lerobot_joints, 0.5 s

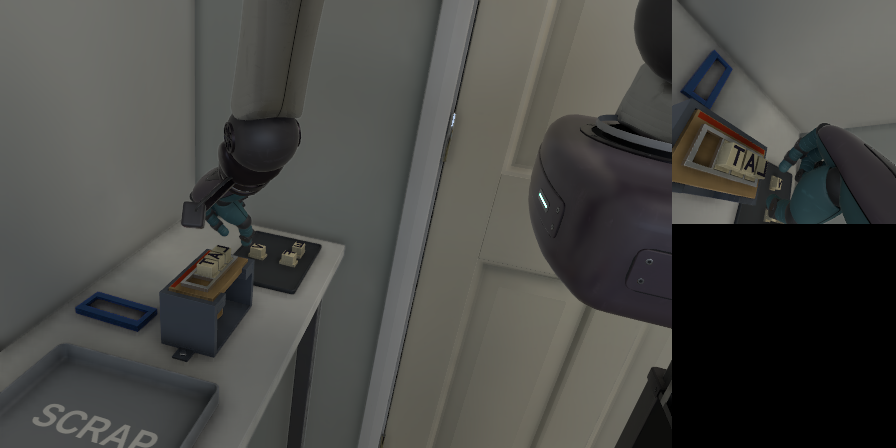R joints -17 62 -20 109 54 -26 -38, 518 -114 131, -13 -46 -88, 96 -27 0, 16, tips 15 25 124, 15 69 126, 6 43 74, -10 40 66, -21 40 59. Torso joints 871. Base. Camera 223 472 465, 22 -88 -42, -95 -29 12
{"j1.pos": -17.2, "j2.pos": 62.3, "j3.pos": -19.7, "j4.pos": 109.3, "j5.pos": 54.4, "j6.pos": -25.7, "j7.pos": -38.3, "grip.pos": 17, "thumb_x.pos": 15.0, "thumb_y.pos": 25.0, "thumb_z.pos": 124.0, "index_x.pos": 15.3, "index_y.pos": 69.0, "index_z.pos": 125.6, "middle_x.pos": 6.1, "middle_y.pos": 42.9, "middle_z.pos": 74.1, "ring_x.pos": -9.7, "ring_y.pos": 40.3, "ring_z.pos": 65.7, "little_x.pos": -21.1, "little_y.pos": 39.7, "little_z.pos": 58.9, "t1.pos": 871.3, "forward.pos": 0.0, "left.pos": 0.0, "turn_left.pos": 0.0}

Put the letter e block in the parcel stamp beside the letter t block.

{"j1.pos": -14.6, "j2.pos": 68.7, "j3.pos": -24.9, "j4.pos": 99.3, "j5.pos": 98.1, "j6.pos": -21.6, "j7.pos": -63.8, "grip.pos": 17, "thumb_x.pos": 15.1, "thumb_y.pos": 25.7, "thumb_z.pos": 124.0, "index_x.pos": 15.1, "index_y.pos": 68.1, "index_z.pos": 125.6, "middle_x.pos": 6.0, "middle_y.pos": 43.1, "middle_z.pos": 74.5, "ring_x.pos": -9.7, "ring_y.pos": 40.3, "ring_z.pos": 65.8, "little_x.pos": -21.0, "little_y.pos": 39.3, "little_z.pos": 59.5, "t1.pos": 871.3, "forward.pos": 0.0, "left.pos": 0.0, "turn_left.pos": 0.0}
